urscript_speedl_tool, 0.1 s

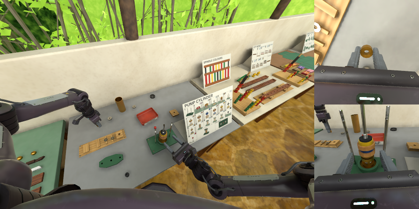R 77 602 256, -63 17 76, 77 0 64, 61. L -427 660 405, 0 100 0, -82 0 58, 29. Base. Camera 711, 0 74 67, 100 0 0

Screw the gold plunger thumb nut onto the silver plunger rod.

speedl(in_tool([0.000, 0.000, 0.000, 0.00, 0.00, 0.00]), a=5) # right
rq_move(114) # right
speedl(in_tool([-0.084, -0.185, -0.111, -0.02, -0.02, -0.09]), a=5) # left
rq_move(213) # left
set_base([0.000, 0.000, 0.00])
